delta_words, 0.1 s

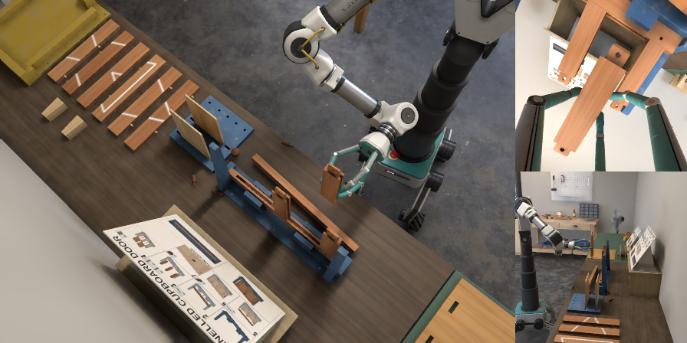R 129 1183 403, -66 1 -75, 75 -2 -66, 49, tips 0 -47 203, 21 10 200, -21 9 200. Base. Camera 2255, -7 93 36, 100 8 0

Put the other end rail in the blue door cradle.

R up 1 away 1 tipaway 0 close 15t500528496i490480494m509480494 B490440500
